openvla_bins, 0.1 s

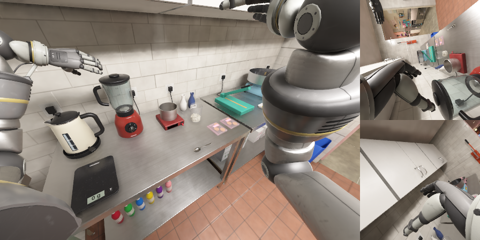R 126 -252 252, -61 -47 64, 77 -55 34, 81, tips 13 -10 103, 18 89 104, 3 90 105, -11 90 102, -24 88 86. L -351 -185 464, 2 -2 100, -100 10 2, 73, tips 13 5 104, 17 -80 107, 3 -83 105, -11 -84 102, -23 -82 89. Camera 554, 0 -81 -59

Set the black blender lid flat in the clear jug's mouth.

128 128 128 128 128 128 255 128 128 128 128 128 128 128 128 128 128 128 128 128 128 128 128 129 126 128 128 128 231 128 128 128 128 128 128 128 128 128 128 128 128 128 128 128
